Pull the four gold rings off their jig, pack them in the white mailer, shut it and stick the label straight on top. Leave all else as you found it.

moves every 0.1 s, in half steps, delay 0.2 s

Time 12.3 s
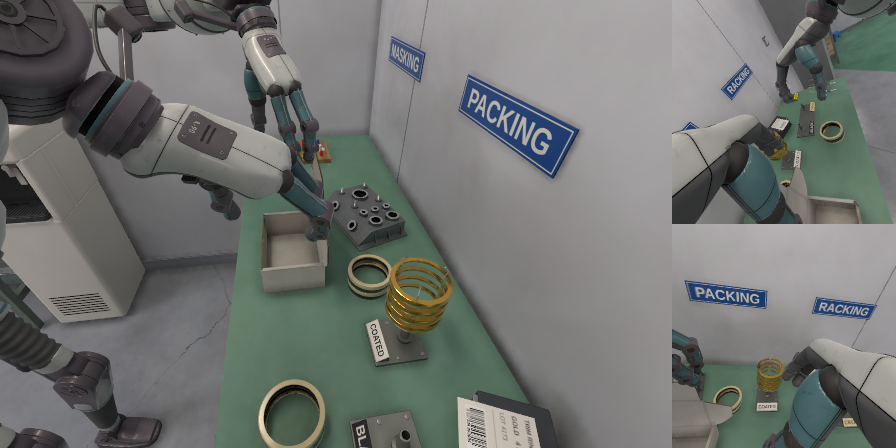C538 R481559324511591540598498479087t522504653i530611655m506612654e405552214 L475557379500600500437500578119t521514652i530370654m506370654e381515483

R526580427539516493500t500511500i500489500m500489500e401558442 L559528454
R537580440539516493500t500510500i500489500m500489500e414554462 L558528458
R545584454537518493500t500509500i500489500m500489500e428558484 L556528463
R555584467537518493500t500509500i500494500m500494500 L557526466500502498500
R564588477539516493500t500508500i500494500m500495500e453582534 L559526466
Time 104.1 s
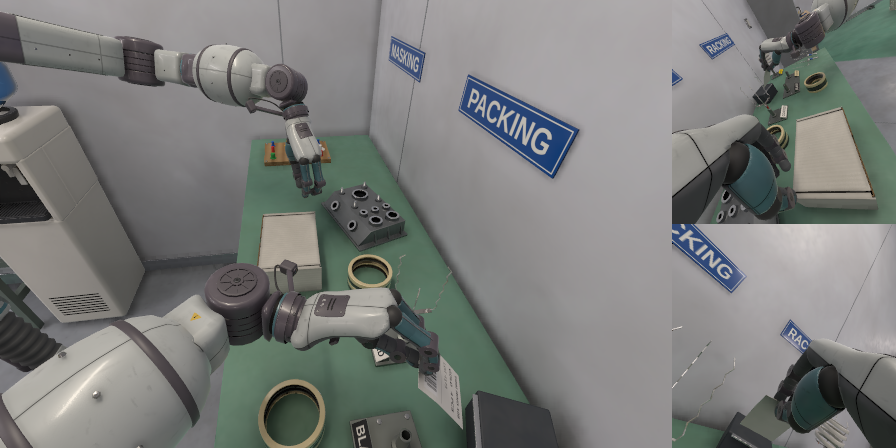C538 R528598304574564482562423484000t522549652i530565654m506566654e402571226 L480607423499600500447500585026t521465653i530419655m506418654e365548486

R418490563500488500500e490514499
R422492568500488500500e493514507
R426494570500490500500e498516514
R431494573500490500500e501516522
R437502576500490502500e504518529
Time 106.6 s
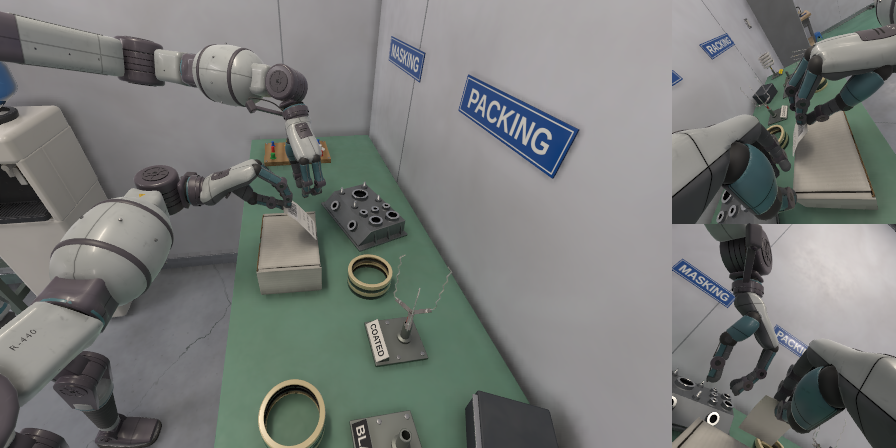C538 R471601396576564508564423508000t522549652i530565654m506566654e403588275 L480607423499600500447500585026t521465653i530419655m506418654e365548486

R488522500502502502500
R484528500
R484526500500500500500 L501500496
R484528498e494508499 L503502478
R484528498 L504506456500500498500
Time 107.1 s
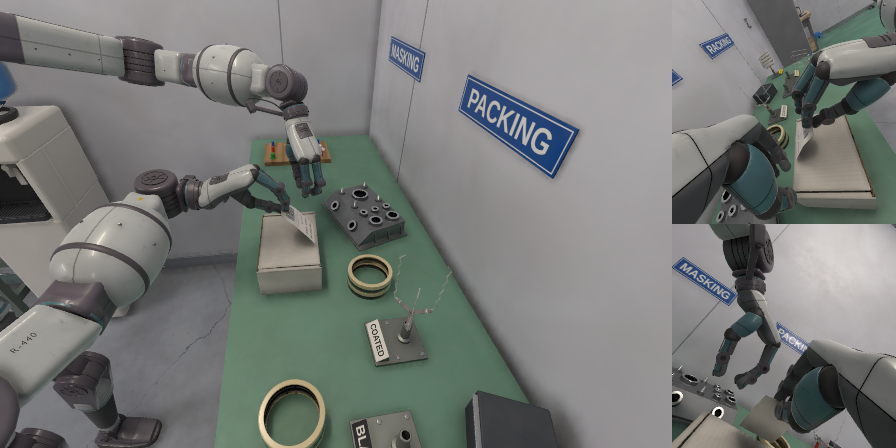C538 R469604397576565508564424506000t522549652i530565654m506566654e401591275 L480607423499600500447500585026t521465653i530419655m506418654e365548486

R486526498 L506508446
R484526498 L506506446
R482526498 L506508446498500500500
R484526498 L505514450
R488526498e492508501 L504520454
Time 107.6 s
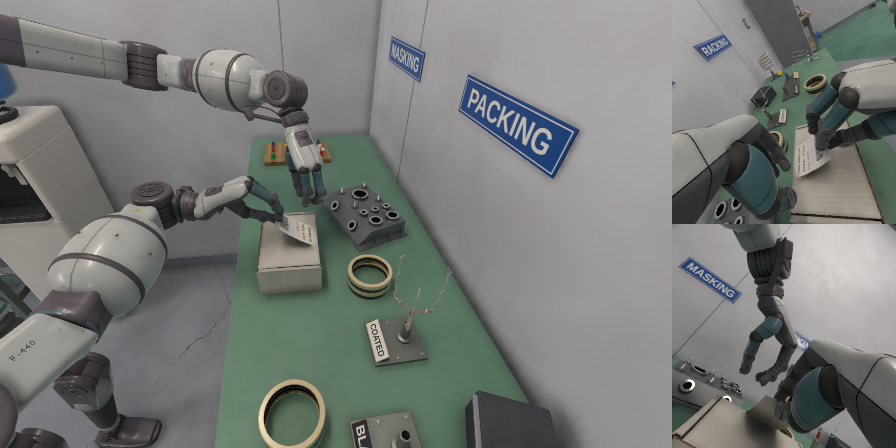C538 R465612396576564508564424507000t522549652i530565654m506566654e399594275 L481608412500600500447500585026t521465653i530419655m506418654e369551483

R490530499e494506501 L502522456
R492530499t503509497e492508501 L502526456
R492528501e492510503 L500530460
R496518501 L499544476
R500506500 L499556492
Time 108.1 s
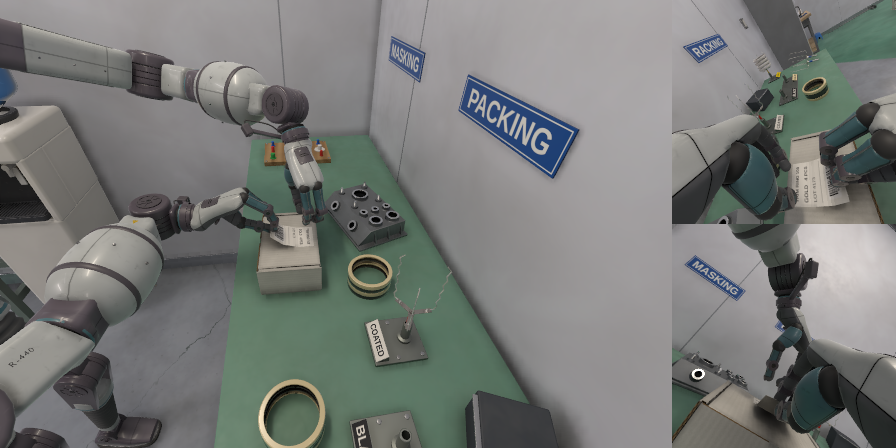C538 R462619396576564508564423507000t522549652i530565654m506566654e396596274 L482613400500600499447500585026t521465653i530419655m506418654e373556478

L500548500
L502530502
L500512500
hold
Lt499500500
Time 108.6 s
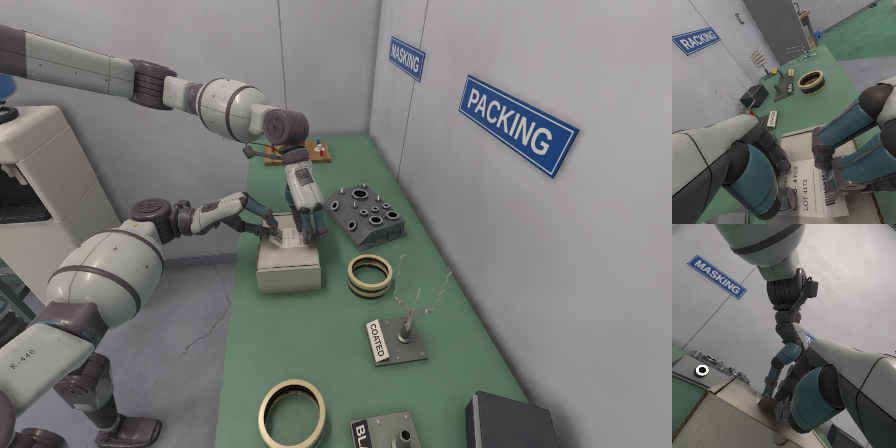C538 R462621396576564508564423507000t522549652i530565654m506566654e396597275 L482624397500600499447501585026t522465653i530419655m506418654e373561476

hold
Rt502507498i499494498
Rt501502499i500498499m500499499
Rt500499500i500501500m500501500
hold
Rt500499500i500501500m500502500
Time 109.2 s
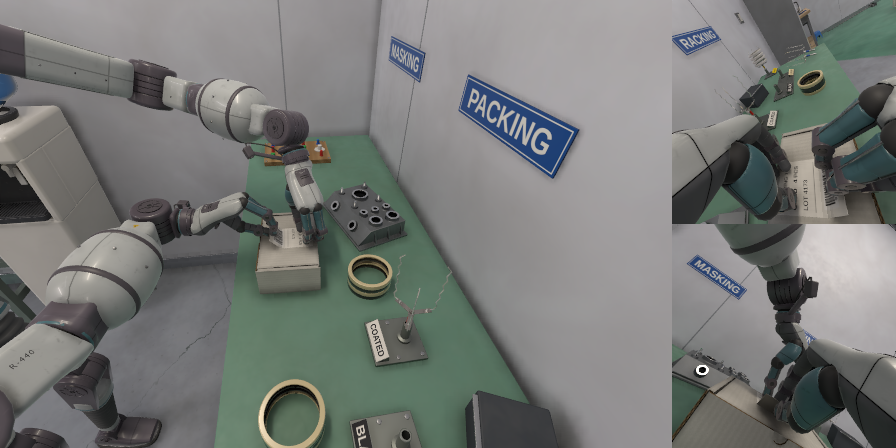C538 R461621396576564508564424507000t522548653i530565654m506566654e395597275 L482624397500600499447500585026t522465653i530419655m506418654e374561476

Rt500499500i500501500
Rt500497500i500503500m500503500
Rt500492500i500509500m500508500
Rt500488500i500511500m500510501
Rt499489500 Lt499499499
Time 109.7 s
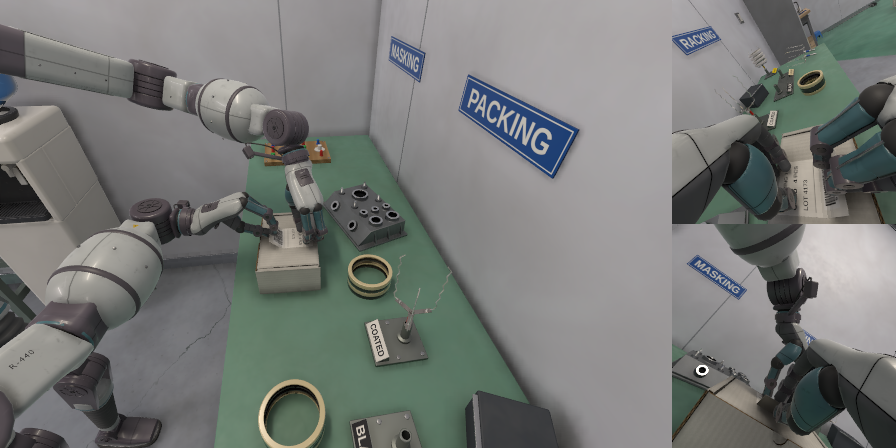C538 R461621396576564508564424507002t522546653i530567654m506568654e395597275 L482624397500600499447500585026t521466653i530419655m506418654e374561476

Rt499492500
hold
R496500499
R490500499 Lt500501501
R484500500t499497501 Li500498501
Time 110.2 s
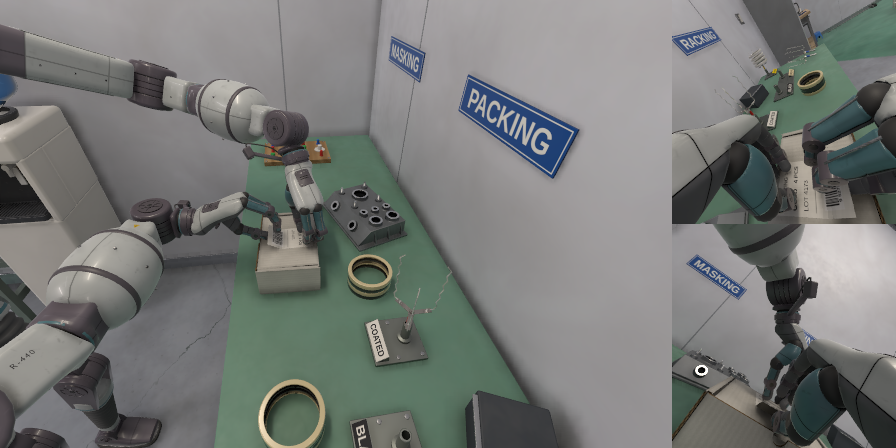C538 R462621396576564508564423507023t522535653i530578654m506578655e396597275 L482624397500600499447501585025t521465653i530420654m506419654e373561476

R480498499 Lt500501501
R474498498t499498501 Lt499500500
R462498497e491506495
R452500495t499499500e489510494 Lt498499500
R449506491t499500500e485514492 Li500497500
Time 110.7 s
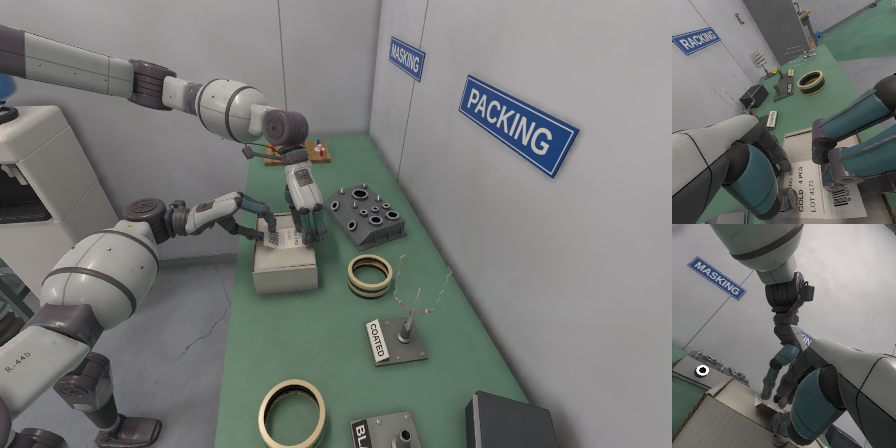C538 R458621395576564508564423507024t521534653i530578654m506578655e394598274 L482624397500600499447501585026t523466654i530420655m506419654e373561476

R456518486t500502500e482516487
R465530477e481516479 Lt498500500
R472540470t501503500e479514475 L502508500
R478546471e479514475 Li499499500
R487542476e485510480
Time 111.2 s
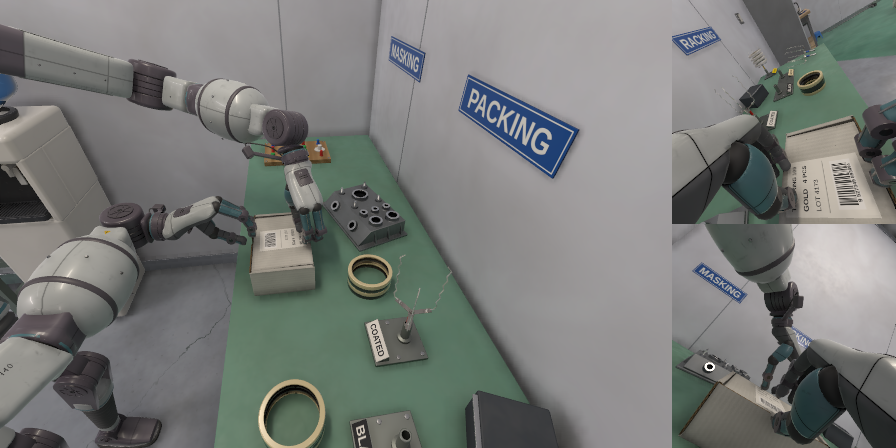C538 R446623392576564508564423507023t520535653i530578654m506578655e390601270 L482624397500600499447501585026t522465653i530418654m506419654e373561476

R502544486e489508490 Lt497500499
R517542496e494506501 Lt497500500i500499501
R524528503e499500506
R522516503e503498505 Li501500501
R516512502
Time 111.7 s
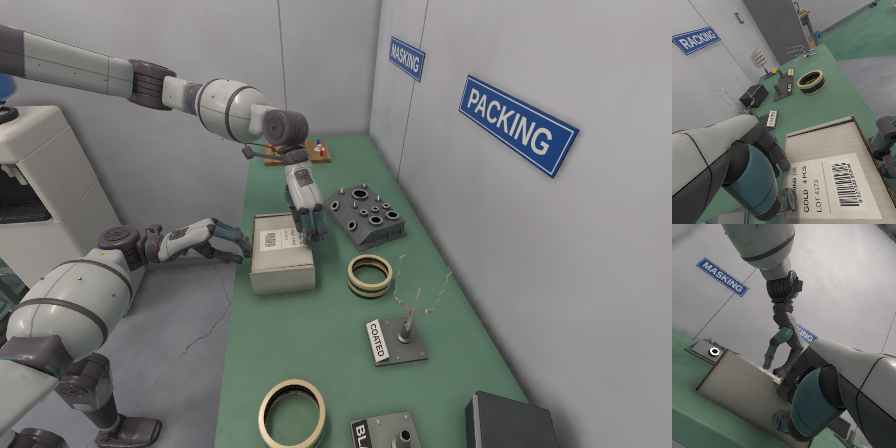C538 R444635387576564508564423507020t521538653i530578654m506578654e387604266 L482624397500600499447501585026t520465653i529418654m506419654e373561476

Lt501500500
hold
Lt502500500
L496508499
L486508498t503500500i500501499
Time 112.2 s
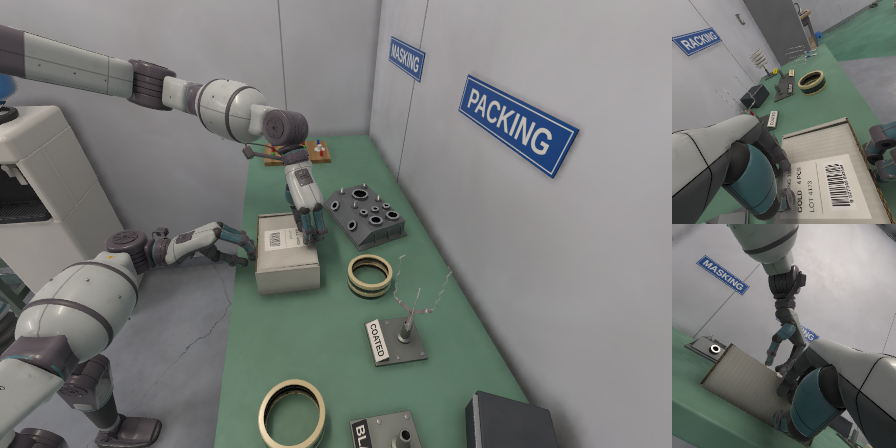C538 R446637387577564508563423507019t521538653i530578654m506576654e387604267 L482624397500600499447501585027t519465653i530418655m506419654e373561476

Rm500503501 L476508499
L470508498t502501500
Rm500503501 L468508498
Rm500503501 L468508498t502502500
L468508498
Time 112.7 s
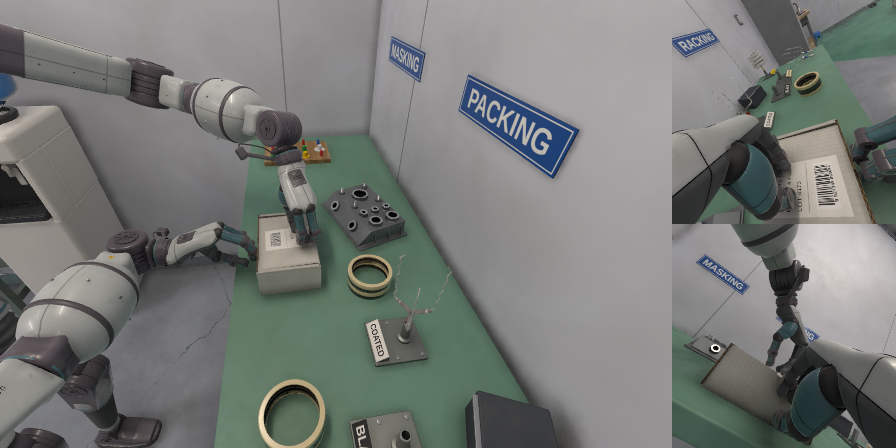C538 R447637387576564508564423507020t521538653i530578654m506577654e387604267 L478624396500600499447501585025t521464653i530419654m506419654e371560478

L470506498
Rm500504501 L468506498t500501500i500499500
L468508498t500497500i500501500m500501500
L468508498t500493498i500504499m500502499
L470506498t500490498i500506499m500503499
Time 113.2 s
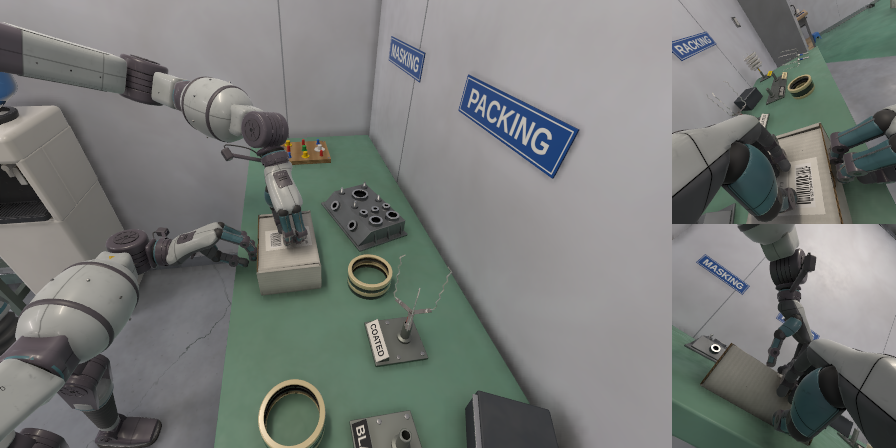C538 R447637387576564508564423507020t521538653i530578654m506578654e387604267 L470624395500600499447501585026t522465653i530419654m506419654e365559481

L470506498
L470506498t500497500i500502500
L470506498t499509503i500494502m500497502
L480506497t499510502i500492502m500496502
Lt500510502i500492502m500496502
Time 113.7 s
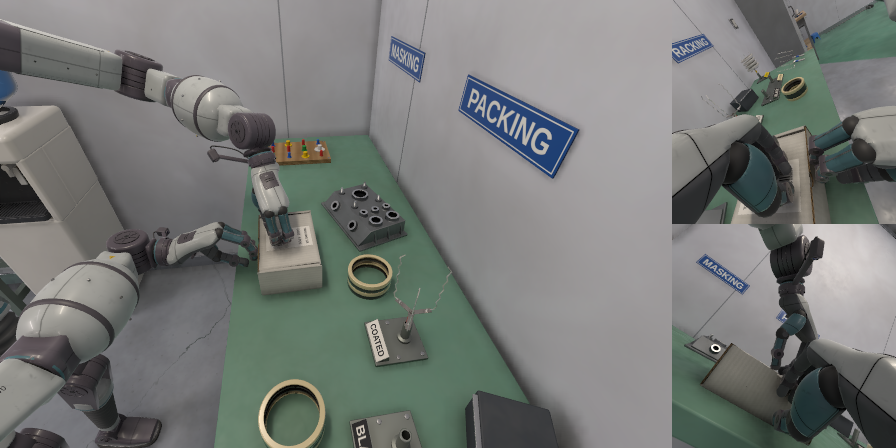C538 R447637387576564508564423507020t521538653i530578654m506579654e387604267 L462625395500600499447501585012t522456651i530425653m506422653e361557484

Rm499502501 L498508502t500507501i500494501m501497501
Lt500505501m501497501
R498500500 L498504502i500495501
R480494495m500501500 L498480502m500497501
R461484489t500498500i500502500m500501500 L497454506t500504500i501495501m500496501
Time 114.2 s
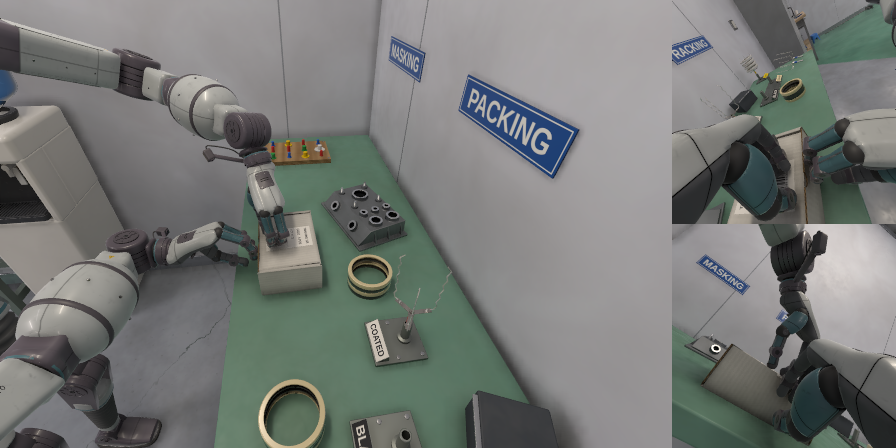C538 R447637387576564508564423507021t521538653i530578654m505580655e387604267 L460625395500600499447501585027t521466653i530418655m506419654e359556485

R456462472t500495500i500506500m501503499e496498469 L490434525t500504500i500496500m500495500
R464442453t500491500i500509500m501507499e505486452 L478434545t500506499i500495499m500494499
R476426438t500490500i500510500m500509499e509480439 L471436565t500508499i500493499m500492499
R483420433t500489500i500511500m500511500e509476433 L469438574t500509500i500491500m500490500
R486418429t500489500i500511500m500511500e510474431 L467440578t500510500i500490500m500489500
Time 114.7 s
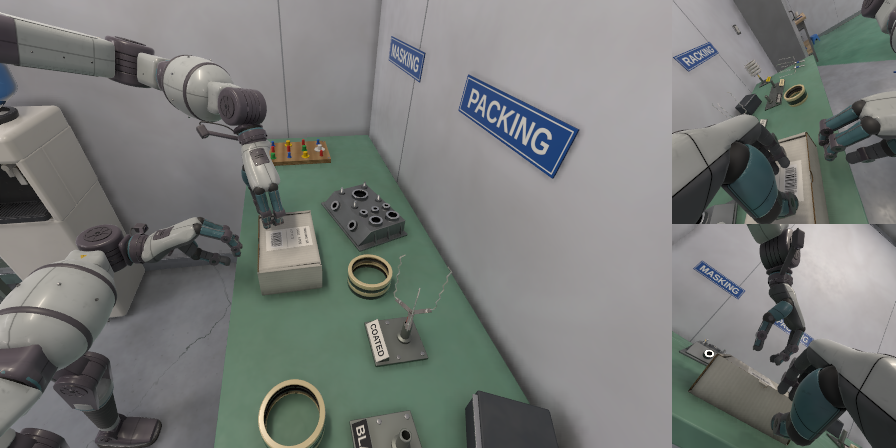C538 R438627380576564509564424507034t521531653i530585654m506585654e386604260 L457611401500600499447501585041t521473653i530411655m506411655e356549490

R486416429t500488500i500511500m500511500e509470433 L467438578t500511500i500490500m500489500
R484416429t500488500i500511500m500511500e507470434 L465440578t501511500i500489500m500489500
R485420433t500488500i500511500m500511500e504470440 L468442572t501512500i500489500m500489500
R490450456t501489500i500511500m500511500e503482464 L479466546t500512500i500489500m500489500
Rt501489500i500511500m500511500 L494488517t500512500i500489500m500489500
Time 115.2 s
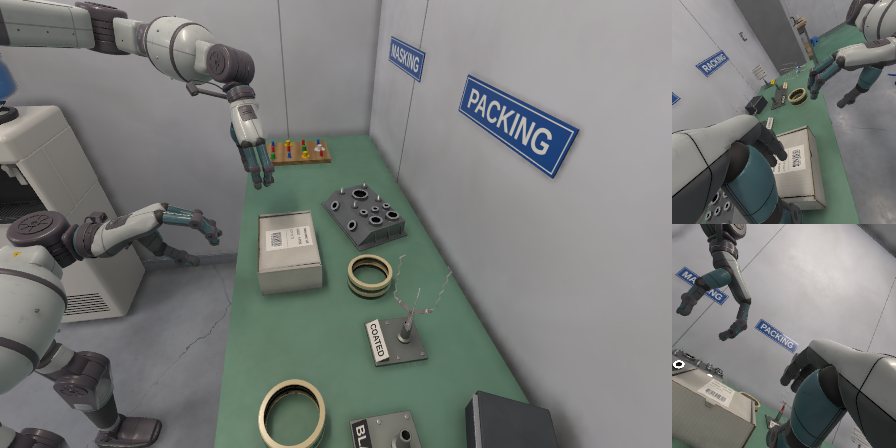C538 R433605362576565509564424507069t521514653i530602654m506603654e388596242 L449595422501600499447501585074t521489653i530395655m506394655e341531499

Rt500489500i500511500m500511500 Lt500511500i500489500m500489500
Rt500489500i500511500m500511500 Lt500511500i500490500m500489500
Rt500489500i499506501m500511500 Lt500510499i500491499m500490500
R498500500t500489499i500510499m500511500 Lt500508499i500492499m500491500
Rt500492499i500508499m500508500
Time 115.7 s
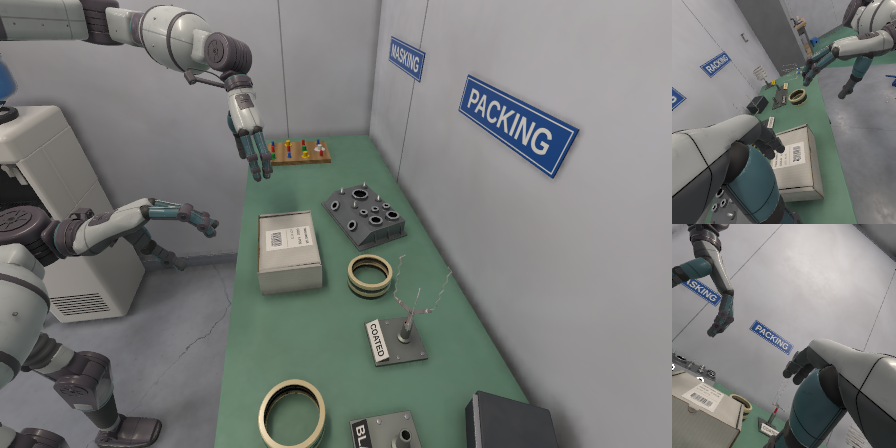C538 R433601358576565508564424507104t521496653i530621655m506620654e389594237 L447592426500600499447501585111t521508653i530376655m506377655e336525501

R498500500 L498500500
hold
hold
hold
hold
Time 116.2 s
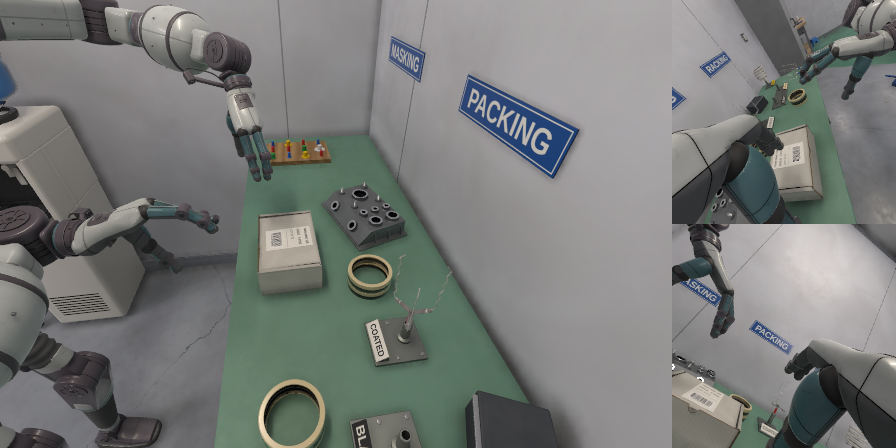C538 R432601358576564508564424507119t521486652i530630654m505630655e389594237 L447592426500600499447501585119t521513652i530371654m506370655e336525501

hold
hold
hold
hold
hold
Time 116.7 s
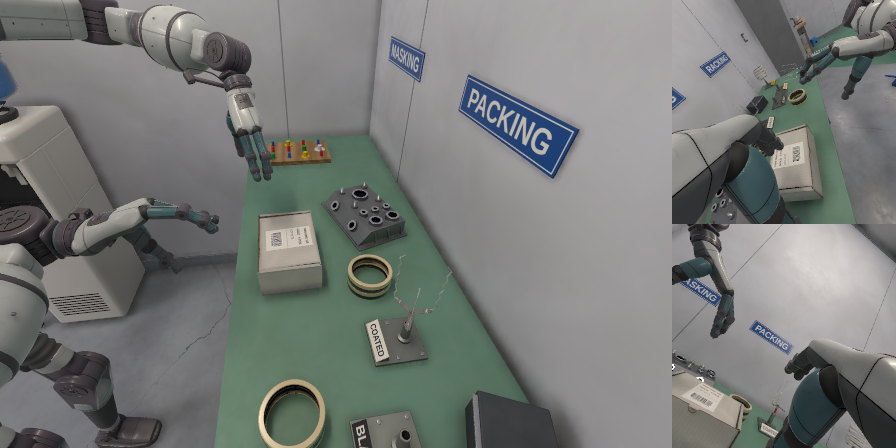C538 R432601358576564508564424507119t521486652i530630654m505630655e389594237 L447592426500600499447501585119t521513652i530371654m506370655e336525501

hold
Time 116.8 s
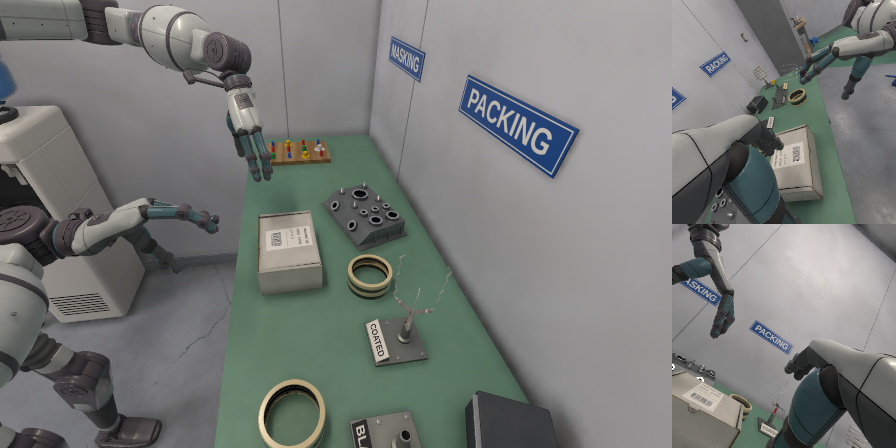C538 R432601358576564508564424507119t521486652i530630654m505630655e389594237 L447592426500600499447501585119t521513652i530371654m506370655e336525501

hold
hold
hold
hold
hold
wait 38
done
